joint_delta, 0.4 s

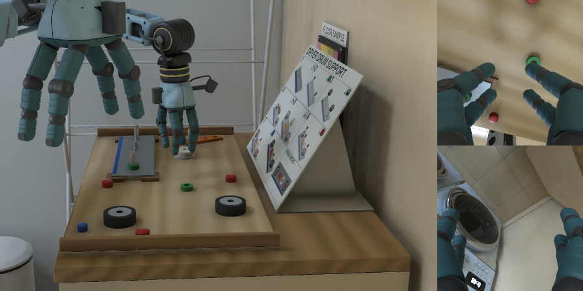R joints 119 -8 -120 32 -47 99 125, 570 -19 304, 0 0 -100, 0 100 0, 112, tips 19 -66 131, 19 66 131, -19 66 131, -19 -66 131. L joints 73 109 -82 110 -90 79 -33, 322 536 95, 3 4 -100, 82 -57 0, 34, tips 19 25 131, 19 -25 131, -19 -25 131, -19 25 131. Torso joints 736. Base. Camera 1022 -523 473, -47 83 -29, 87 50 1

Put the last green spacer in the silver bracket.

R503503501506501499503500i500500500m500500500 L480403503431479483529501t500500500i500500500m500500500r500500499 B500500500
